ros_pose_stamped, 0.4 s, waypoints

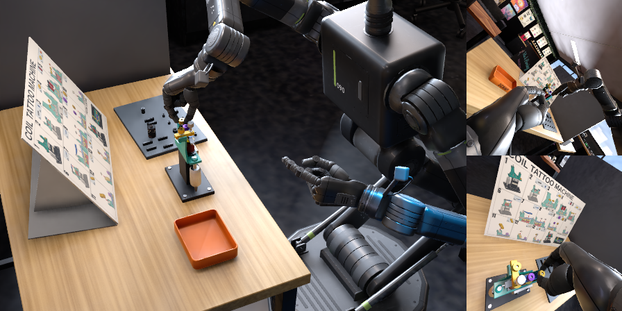R 541 -25 1017, 0 0 -100, 72 -69 0, 1, tips 14 35 124, 16 59 125, 6 45 63, -10 43 56, -22 42 51. L 335 199 996, 0 -99 14, -100 0 -2, 0, tips 33 -78 95, 29 -110 121, 6 -40 64, -10 -38 59, -22 -38 54. Base. Camera 916 1040 1798, -34 -71 -62, -90 43 0
right_pose: {position: {x: 0.5411, y: -0.0246, z: 1.0167}, orientation: {x: -0.920, y: -0.393, z: -0.002, w: 0.001}}
right_gripper: {position: 0.0014}
right_thumb: {thumb_x: 0.0140, thumb_y: 0.0355, thumb_z: 0.1239}
right_index: {index_x: 0.0158, index_y: 0.0591, index_z: 0.1250}
right_middle: {middle_x: 0.0064, middle_y: 0.0447, middle_z: 0.0631}
right_ring: {ring_x: -0.0099, ring_y: 0.0430, ring_z: 0.0559}
right_little: {little_x: -0.0218, little_y: 0.0416, little_z: 0.0509}
left_pose: {position: {x: 0.3350, y: 0.1992, z: 0.9963}, orientation: {x: 0.461, y: -0.469, z: 0.537, w: 0.529}}
left_gripper: {position: 0.0000}
left_thumb: {thumb_x: 0.0330, thumb_y: -0.0777, thumb_z: 0.0945}
left_index: {index_x: 0.0287, index_y: -0.1099, index_z: 0.1214}
left_middle: {middle_x: 0.0056, middle_y: -0.0399, middle_z: 0.0644}
left_ring: {ring_x: -0.0097, ring_y: -0.0378, ring_z: 0.0589}
left_little: {little_x: -0.0222, little_y: -0.0376, little_z: 0.0544}
base: {forward: 0.0000, left: 0.0000, turn_left: 0.000}

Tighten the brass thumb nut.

right_pose: {position: {x: 0.5404, y: -0.0247, z: 1.0168}, orientation: {x: -0.788, y: -0.616, z: -0.001, w: 0.000}}
right_gripper: {position: 0.0055}
right_thumb: {thumb_x: 0.0146, thumb_y: 0.0321, thumb_z: 0.1241}
right_index: {index_x: 0.0166, index_y: 0.0622, index_z: 0.1253}
right_middle: {middle_x: 0.0063, middle_y: 0.0448, middle_z: 0.0631}
right_ring: {ring_x: -0.0099, ring_y: 0.0420, ring_z: 0.0570}
right_little: {little_x: -0.0215, little_y: 0.0416, little_z: 0.0510}
left_pose: {position: {x: 0.3347, y: 0.1994, z: 0.9963}, orientation: {x: 0.462, y: -0.469, z: 0.537, w: 0.529}}
left_thumb: {thumb_x: 0.0330, thumb_y: -0.0776, thumb_z: 0.0951}
left_index: {index_x: 0.0283, index_y: -0.1098, index_z: 0.1214}
left_middle: {middle_x: 0.0056, middle_y: -0.0400, middle_z: 0.0643}
left_ring: {ring_x: -0.0097, ring_y: -0.0371, ring_z: 0.0589}
left_little: {little_x: -0.0220, little_y: -0.0380, little_z: 0.0541}
base: {forward: 0.0000, left: -0.0001, turn_left: 0.000}
